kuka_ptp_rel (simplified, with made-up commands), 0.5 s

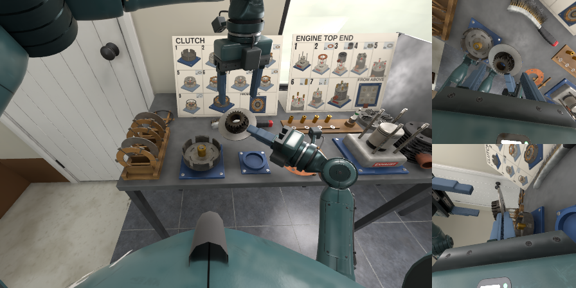R joints -2 -2 9 129 68 -65 20, 448 -110 135, 67 74 0, 28 -25 -93, 3. L joints 118 -5 -106 60 124 -90 80, 485 -69 220, -1 0 -100, 33 -94 0, 75. Torso joints 324. Base. Camera 110 -3 434, 70 -2 -72, -3 -100 0

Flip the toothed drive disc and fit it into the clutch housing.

R: PTP_REL {A1 1.54, A2 0.68, A3 -0.88, A4 -2.14, A5 1.42, A6 0.26, A7 18.41}
R: GRIP(0.0)
L: PTP_REL {A1 -0.10, A2 0.00, A3 -0.06, A4 0.10, A5 -0.06, A6 0.14, A7 0.05}
SET_torso({t1 1.2})
